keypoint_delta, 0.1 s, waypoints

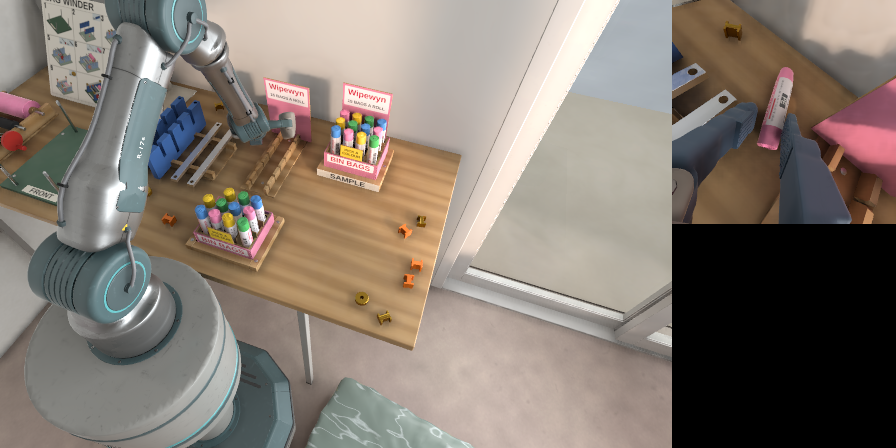R -212 806 930, -9 72 69, 99 0 13, 34. Base. Camera 827, 2 80 59, 100 -2 0

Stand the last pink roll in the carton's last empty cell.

R501500500512501501482501498 B501499500
